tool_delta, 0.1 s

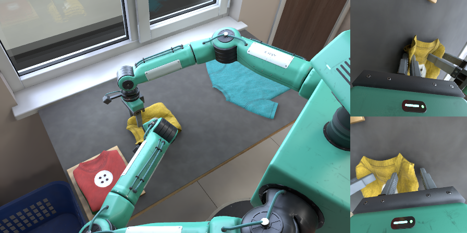R -147 900 732, 7 99 -11, -55 13 83, 56. L -89 903 638, -30 84 45, -46 -55 70, 6. Base. Camera 921, 1 77 64, 100 -2 0

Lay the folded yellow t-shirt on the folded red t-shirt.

R500501507500500500500 L500500505500500500500 B500500500
